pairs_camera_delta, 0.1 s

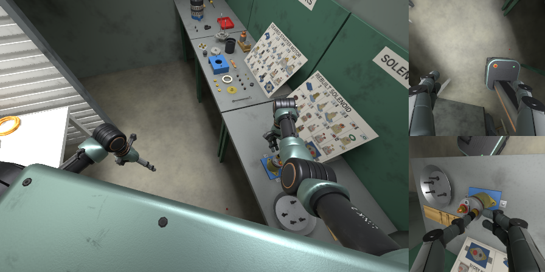R 346 70 791, 17 78 61, -38 -52 77, 19, tips 0 -19 146, 12 17 147, -12 17 147. L -288 122 716, 0 50 87, 97 21 -12, 126, tips 0 75 145, 12 -74 147, -12 -74 147. Base. Camera 1660, 0 -50 -86

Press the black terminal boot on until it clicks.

R: position x=+0 y=+4 z=+5 rotation rx=+0.4 ry=-0.4 rz=+0.2 grip=-1 thumb thumb_x=+0 thumb_y=+0 thumb_z=+0 index index_x=+0 index_y=+1 index_z=+0 middle middle_x=+0 middle_y=+1 middle_z=+0 | L: position x=+0 y=+0 z=+0 rotation rx=+0.0 ry=-0.1 rz=+0.0
